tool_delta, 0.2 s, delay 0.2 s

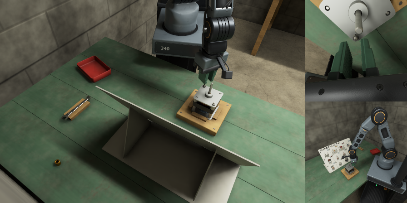R 197 519 586, 0 100 0, -89 0 -45, 18. Base. Camera 1465, 1 74 67, 100 -1 0

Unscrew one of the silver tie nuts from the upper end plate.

R500501534500500500500 B500500500
